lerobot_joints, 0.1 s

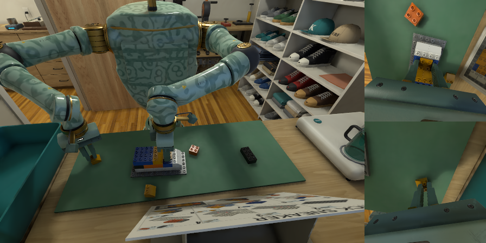R joints 101 52 -108 109 -120 88 5, 467 -256 881, 0 0 -100, 43 -90 0, 11. L joints 101 11 -102 81 123 -95 5, 511 16 913, -1 0 -100, 100 -6 -1, 33. Torso joints 292. Base. Camera 880 21 1366, -75 9 -65, 12 99 0
{"right_j1.pos": 101.4, "right_j2.pos": 52.4, "right_j3.pos": -108.0, "right_j4.pos": 108.8, "right_j5.pos": -119.9, "right_j6.pos": 88.0, "right_j7.pos": 5.3, "right_grip.pos": 10, "left_j1.pos": 101.1, "left_j2.pos": 10.7, "left_j3.pos": -101.9, "left_j4.pos": 81.4, "left_j5.pos": 122.8, "left_j6.pos": -95.0, "left_j7.pos": 5.3, "left_grip.pos": 30, "t1.pos": 291.6, "forward.pos": 0.0, "left.pos": 0.0, "turn_left.pos": 0.0}

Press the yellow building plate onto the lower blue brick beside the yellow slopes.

{"right_j1.pos": 101.4, "right_j2.pos": 52.3, "right_j3.pos": -108.0, "right_j4.pos": 108.8, "right_j5.pos": -119.9, "right_j6.pos": 87.9, "right_j7.pos": 5.3, "right_grip.pos": 0, "left_j1.pos": 101.2, "left_j2.pos": 10.7, "left_j3.pos": -101.9, "left_j4.pos": 81.4, "left_j5.pos": 122.9, "left_j6.pos": -95.0, "left_j7.pos": 5.3, "left_grip.pos": 67, "t1.pos": 291.6, "forward.pos": 0.0, "left.pos": 0.0, "turn_left.pos": 0.0}
